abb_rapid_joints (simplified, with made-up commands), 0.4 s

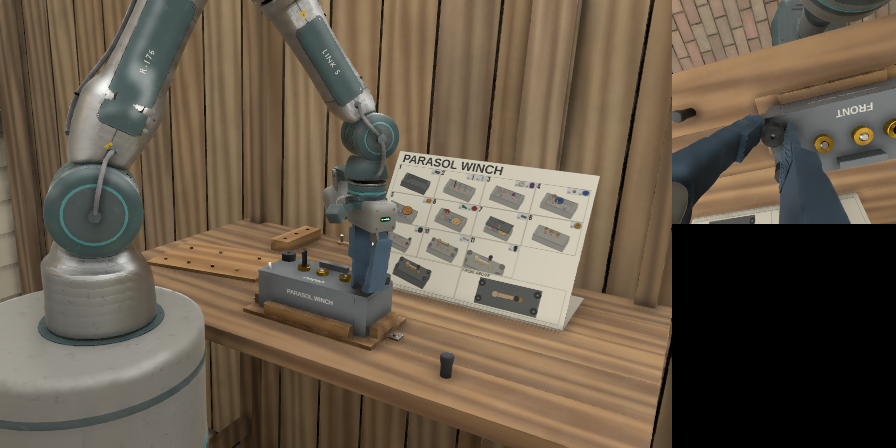R joints 25 18 127 0 35 -7, 404 -177 98, 0 0 -100, 30 95 0, 26. Torso joints 169. Base. Camera -322 -802 465, 70 66 -27, 70 -72 4
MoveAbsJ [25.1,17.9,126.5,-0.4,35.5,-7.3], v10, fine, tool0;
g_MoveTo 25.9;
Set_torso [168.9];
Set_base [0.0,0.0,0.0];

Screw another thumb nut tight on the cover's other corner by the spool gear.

MoveAbsJ [25.8,19.2,124.6,0.2,35.8,45.5], v40, fine, tool0;
g_MoveTo 20.9;
Set_base [0.1,0.0,0.0];
